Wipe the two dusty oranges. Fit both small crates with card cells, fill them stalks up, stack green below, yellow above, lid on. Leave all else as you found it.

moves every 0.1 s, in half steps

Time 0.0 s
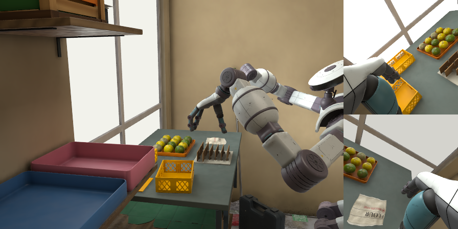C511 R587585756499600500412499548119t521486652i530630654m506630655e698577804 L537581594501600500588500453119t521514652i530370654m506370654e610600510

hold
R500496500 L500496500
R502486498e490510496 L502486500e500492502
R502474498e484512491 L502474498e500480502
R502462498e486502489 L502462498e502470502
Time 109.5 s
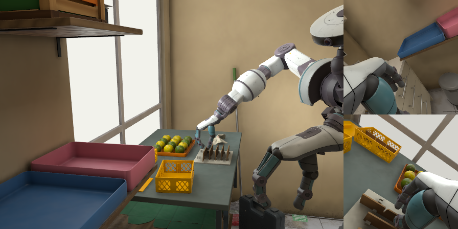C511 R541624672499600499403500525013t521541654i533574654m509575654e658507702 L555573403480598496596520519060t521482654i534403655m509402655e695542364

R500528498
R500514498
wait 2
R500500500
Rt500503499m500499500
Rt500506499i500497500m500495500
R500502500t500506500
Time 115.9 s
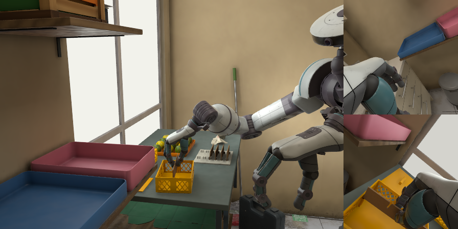C511 R500616585493600502400493503000t522548653i533569654m509566654e600599669 L555573403480598496596520519060t521482654i534403655m509402655e695542364

R502510500
hold
hold
hold
R500512500498500500500
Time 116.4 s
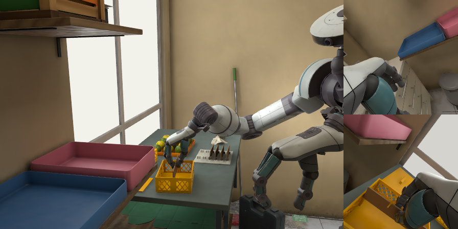C511 R500617585493600502400493503000t522548653i533569654m509566654e600599669 L555573403480598496596520519060t521482654i534403655m509402655e695542364

R500522502496500500500
R500532502496500498500e514504507
R500530500
R500530500
R500528500
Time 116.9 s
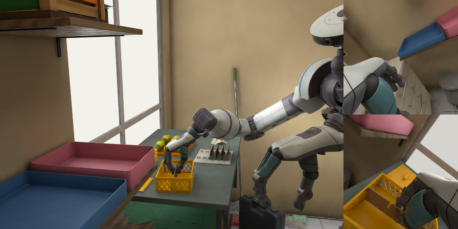C511 R500625585494600499400494503000t522548653i533569654m509566654e603601669 L555573403480598496596520519060t521482654i534403655m509402655e695542364

R500520500
R500512500
hold
R500502500
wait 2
Rt500504499i500498499m500497498
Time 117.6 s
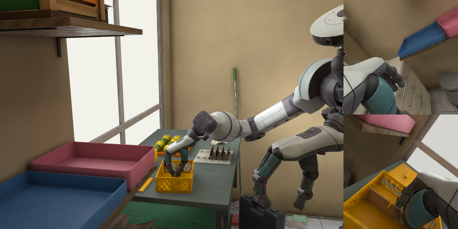C511 R500627585494600500400494504000t522548653i533569654m509566654e604602669 L555573403480598496596520519060t521482654i534403655m509402655e695542364

R500502500t500501500i500499500m500499500
Rt500499500i500501500m500501500
R500498500
R500496500t500499500i500502500m500501500
R500488500m500502500
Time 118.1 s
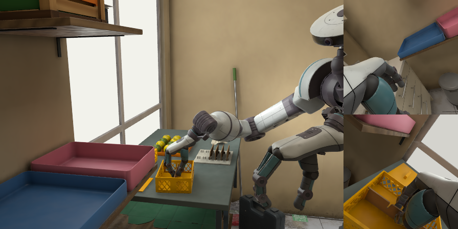C511 R500627585494600499400494504002t522547654i534570655m509568655e604602669 L555573403480598496596520519060t521482654i534403655m509402655e695542364

R500468500t500495500i500505500m500506500
R500444502m500506500
R502420506i500503500
R509410516500502500500e479462513
R522420541500504500500e503454534
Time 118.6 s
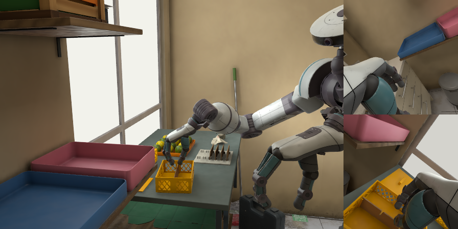C511 R500614585493600499400493504012t521542654i534575655m509574655e600597671 L555573403480598496596520519060t521482654i534403655m509402655e695542364

R537446567500506498500e536452553
R547474586500508496500e564452566
R550490594498508498500
R552502596500506498500
R552500594500506498500
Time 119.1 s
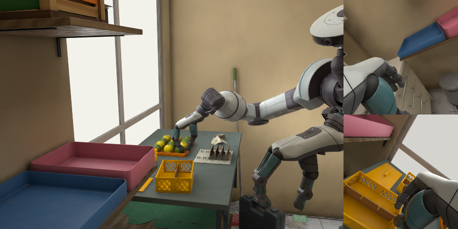C511 R512604607494600499401494510012t521542654i534575655m509574655e617583687 L555573403480598496596520519060t521482654i534403655m509402655e695542364

R552500594500506496500
R551500592500506496500
R543500582500506498500
R537500567498504498500
R534500559498504498500
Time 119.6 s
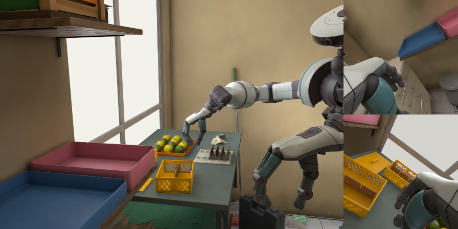C511 R524604629496600500401496515013t521541654i534575655m509574655e640554702 L555573403480598496596520519060t521482654i534403655m509402655e695542364

R532500557500504498500e545326516 Le500500498
R532500559500504498500e540340502
R534500563500504498500e544364494
R539498574498506498500e551368486
R547502586498506498500
